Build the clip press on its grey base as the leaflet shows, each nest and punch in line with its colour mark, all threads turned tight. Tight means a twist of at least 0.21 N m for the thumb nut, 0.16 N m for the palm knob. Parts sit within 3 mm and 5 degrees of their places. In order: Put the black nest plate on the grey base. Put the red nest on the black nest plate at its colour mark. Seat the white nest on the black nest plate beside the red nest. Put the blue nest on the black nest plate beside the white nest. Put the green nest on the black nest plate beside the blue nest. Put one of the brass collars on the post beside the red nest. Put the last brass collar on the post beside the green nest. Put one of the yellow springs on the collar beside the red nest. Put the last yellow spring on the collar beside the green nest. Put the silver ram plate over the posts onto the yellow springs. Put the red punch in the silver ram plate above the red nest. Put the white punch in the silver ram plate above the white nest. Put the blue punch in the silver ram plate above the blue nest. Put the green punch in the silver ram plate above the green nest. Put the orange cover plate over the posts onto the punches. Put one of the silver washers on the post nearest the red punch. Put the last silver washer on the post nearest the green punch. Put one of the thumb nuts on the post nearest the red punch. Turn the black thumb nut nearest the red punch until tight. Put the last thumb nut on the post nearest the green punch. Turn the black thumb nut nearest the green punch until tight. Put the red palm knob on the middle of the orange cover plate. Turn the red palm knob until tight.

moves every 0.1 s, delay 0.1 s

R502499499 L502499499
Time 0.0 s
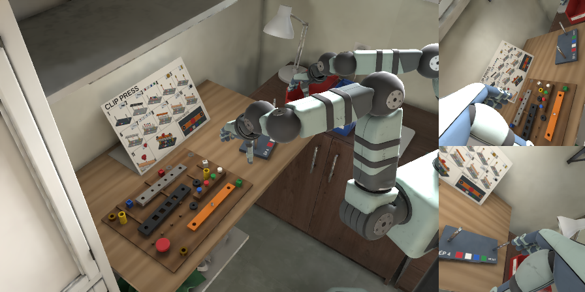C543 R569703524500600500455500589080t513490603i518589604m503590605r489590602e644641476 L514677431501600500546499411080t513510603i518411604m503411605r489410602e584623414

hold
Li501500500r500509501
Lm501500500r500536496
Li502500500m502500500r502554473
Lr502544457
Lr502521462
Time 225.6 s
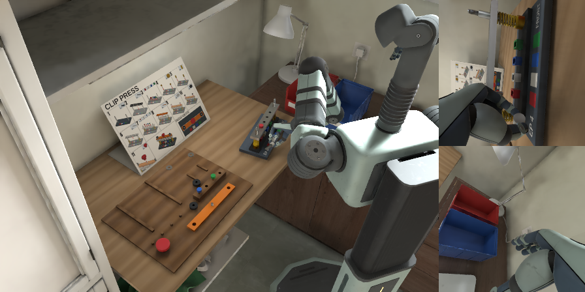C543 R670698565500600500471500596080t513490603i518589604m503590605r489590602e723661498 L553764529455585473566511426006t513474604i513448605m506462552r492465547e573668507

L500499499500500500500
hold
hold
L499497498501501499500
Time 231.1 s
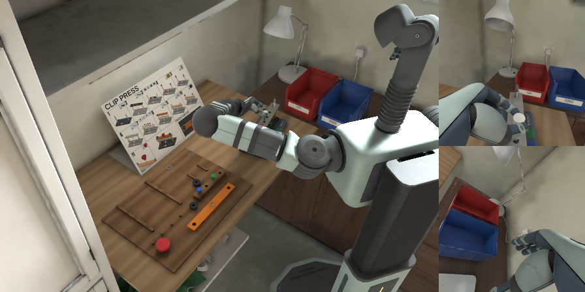C543 R670698565500600500471500596080t513490603i518589604m503590605r489590602e723661498 L544741549580560499497502400005t513474604i513448605m506462552r492464547e492681462

L500503499
L500503499
L500503499
L500503499
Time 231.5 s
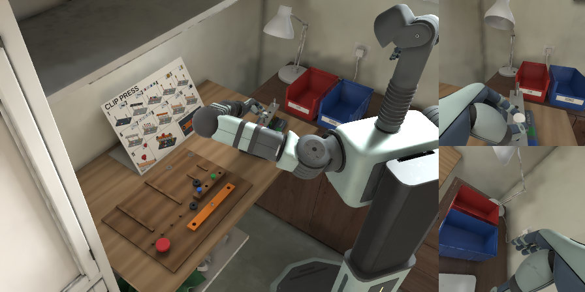C543 R670698565500600500471500596080t513490603i518589604m503590605r489590602e723661498 L544743549580560499497502400005t513474604i513448605m506462552r492464547e492682463

L500503499
L500503498
L500502499
L501501499
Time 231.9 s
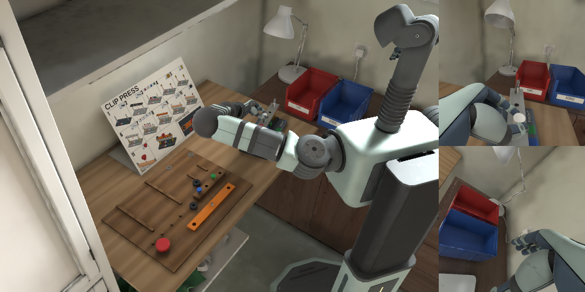C543 R670698565500600500471500596080t513490603i518589604m503590605r489590602e723661498 L544744549580560499497502400005t513474604i513448605m506462552r492464547e492682463

hold
hold
L500499499
L500500499
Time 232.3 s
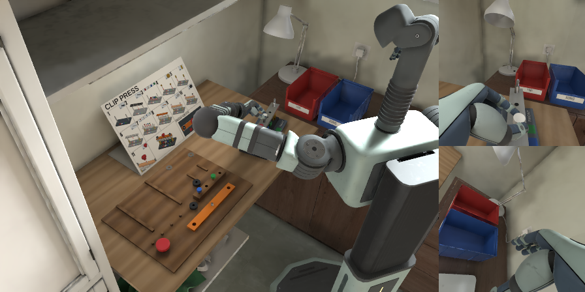C543 R670698565500600500471500596080t513490603i518589604m503590605r489590602e723661498 L544744549580560499497502400005t513474604i513448605m506462552r492464547e492682463

L500503499
L500505498
L500505498
L500505499
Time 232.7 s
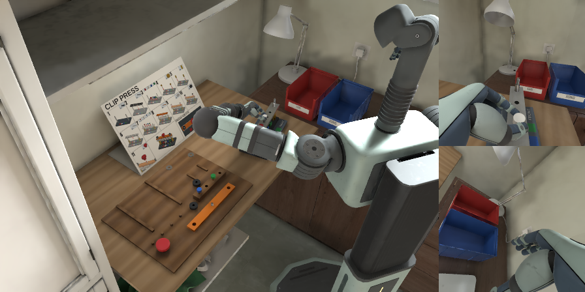C543 R670698565500600500471500596080t513490603i518589604m503590605r489590602e723661498 L544746548580560499497502400005t513474604i513448605m506462552r492464547e493683464

L500505499
L500505499
L500505499
L500505499t501491498i501508498
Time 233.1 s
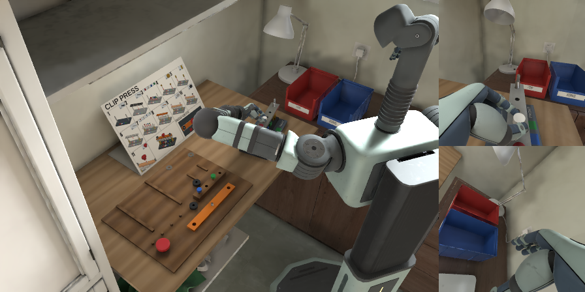C543 R670698565500600500471500596080t513490603i518589604m503590605r489590602e723661498 L544748549580560499497502400005t513474604i513448605m506462552r492464547e493684464

L500503499t500497499i500503499
Lt500501500i500500499
Li500499500
Lt500501500
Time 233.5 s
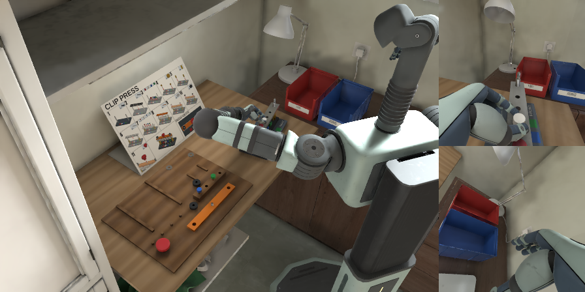C543 R670698565500600500471500596080t513490603i518589604m503590605r489590602e723661498 L544750549580560499497502400008t513475604i513447605m506462552r492464547e493685465

Li500499500
Lt500503500i500498500
Lt500503500i500497500
Li500497500m500501503r500501502
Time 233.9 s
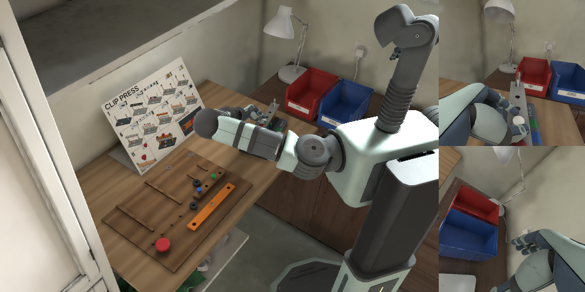C543 R670698565500600500471500596080t513490603i518589604m503590605r489590602e723661498 L544750549580560499497502400011t513477604i513445605m506462552r492464547e493685465

Lm500501506r500502505
Lt500501500m500502506r500502505
Lm500501506r500501505
Lm499500504r500500504
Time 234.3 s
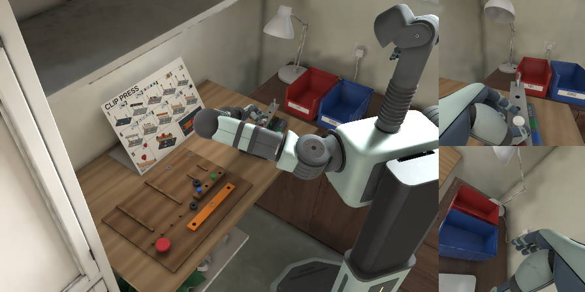C543 R670698565500600500471500596080t513490603i518589604m503590605r489590602e723661498 L544750549580560499497502400012t513478604i513443605m506464558r492466551e493685465

Lr500500503
Lr500500502
L500498499m500499501
L500492499
L500482499m500500501e498497494
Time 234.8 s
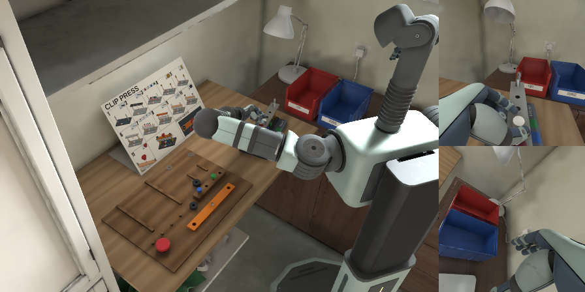C543 R670698565500600500471500596080t513490603i518589604m503590605r489590602e723661498 L544749549580560499497502400013t513479604i513442605m505464561r492466555e493684465

L500469499e498490490
L501461498
L501465498
L501474499
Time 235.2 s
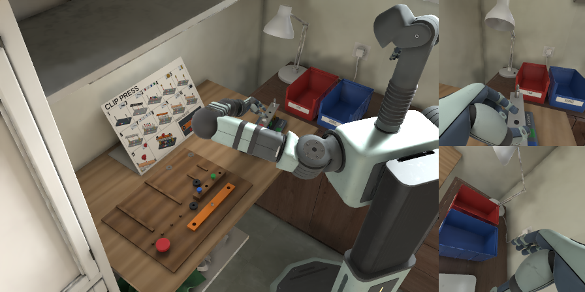C543 R670698565500600500471500596080t513490603i518589604m503590605r489590602e723661498 L544736548580560499497503400013t513479604i513443605m505464562r492466555e492679460

L500487499
hold
hold
L500499499
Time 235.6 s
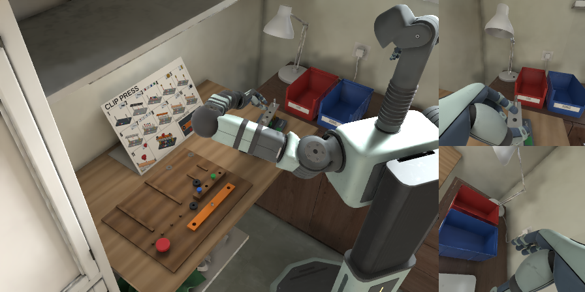C543 R670698565500600500471500596080t513490603i518589604m503590605r489590602e723661498 L544732548580560499497502400013t513479604i513443605m505464562r492466555e492678459

hold
Lt500504501i500495501m500500504
Lt500513502i500487502m499497518
Lt500524501i502476501m499479536
Lt500527498i505475498m499459537
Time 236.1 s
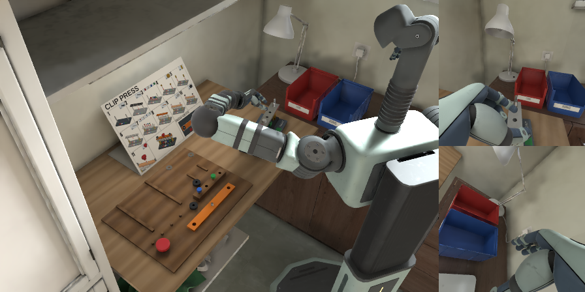C543 R670698565500600500471500596080t513490603i518589604m503590605r489590602e723661498 L544732548580560499497502400025t512486606i513433607m504464574r492466555e492678459

Lt500520497i505483497m501451524
Li505491497m501467508
Lm501482500
hold
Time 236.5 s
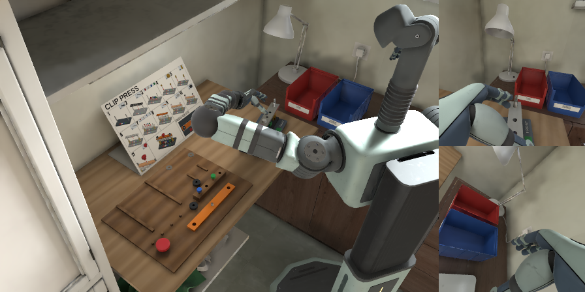C543 R670698565500600500471500596080t513490603i518589604m503590605r489590602e723661498 L544732548580560499497502400080t512510604i519413605m505415606r492466555e492678459

hold
hold
B500499501
B497494511
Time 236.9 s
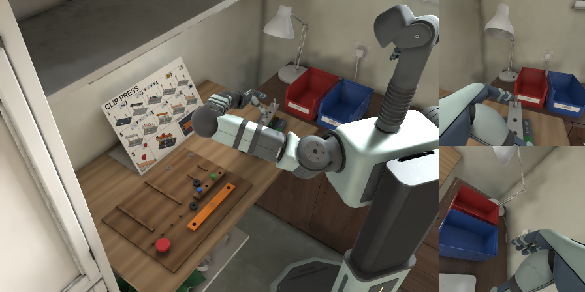C543 R670698565500600500471500596080t513490603i518589604m503590605r489590602e723661499 L544732548580560499497502400080t513510603i520414605m505410605r492466555e492678459

B493486528
B489477546
B486472555
B486472554
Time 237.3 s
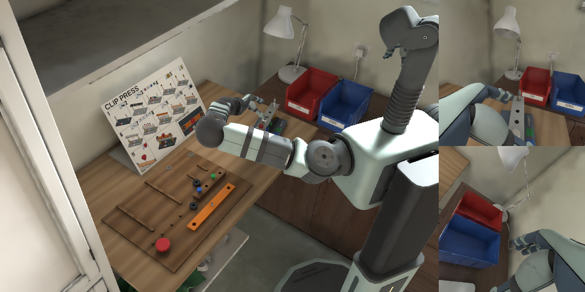C543 R664698568500600500462500593080t513490603i518589604m503590605r489590602e724661505 L541732540580560506506502400080t513510603i520414605m505410605r492466555e496678449

B489477543
B494487526
hold
hold
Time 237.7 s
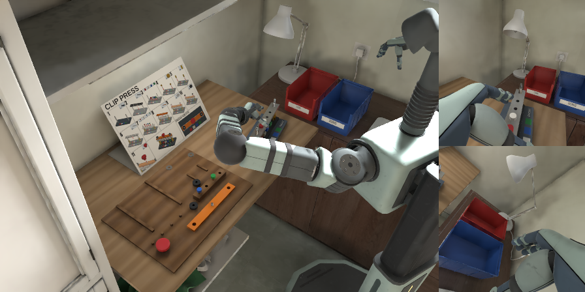C543 R661698571499600500452500588080t513490603i518589604m503590605r489590602e725661517 L541731530578561515517502401080t513510603i520414605m505410605r492466555e506678432

hold
hold
hold
hold
